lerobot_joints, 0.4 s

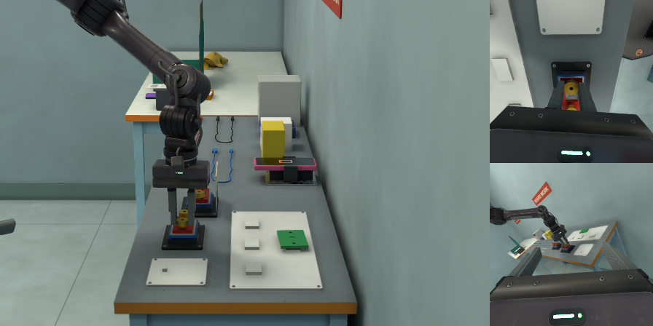R joints -46 68 -18 112 9 45 -124, 306 -184 249, 51 86 -7, 76 -49 -44, 110. L joints 35 48 -64 76 -61 -27 -158, 431 308 52, 0 0 -100, -98 -17 0, 24. Torso joints 930. Base. Camera 963 -1161 651, -25 92 -29, 96 26 0
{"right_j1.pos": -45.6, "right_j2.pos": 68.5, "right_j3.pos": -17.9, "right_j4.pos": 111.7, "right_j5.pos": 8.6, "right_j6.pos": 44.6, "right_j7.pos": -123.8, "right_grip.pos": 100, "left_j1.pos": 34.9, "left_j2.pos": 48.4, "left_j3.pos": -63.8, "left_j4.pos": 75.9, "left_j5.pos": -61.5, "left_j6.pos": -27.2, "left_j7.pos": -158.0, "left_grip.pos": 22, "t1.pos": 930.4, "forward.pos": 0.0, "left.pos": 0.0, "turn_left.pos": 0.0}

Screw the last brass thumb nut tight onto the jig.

{"right_j1.pos": -45.7, "right_j2.pos": 68.5, "right_j3.pos": -17.8, "right_j4.pos": 111.7, "right_j5.pos": 8.7, "right_j6.pos": 44.6, "right_j7.pos": -123.8, "right_grip.pos": 100, "left_j1.pos": 34.8, "left_j2.pos": 48.2, "left_j3.pos": -63.9, "left_j4.pos": 75.6, "left_j5.pos": -61.2, "left_j6.pos": -27.2, "left_j7.pos": -158.2, "left_grip.pos": 36, "t1.pos": 930.3, "forward.pos": -0.1, "left.pos": 0.1, "turn_left.pos": 0.0}
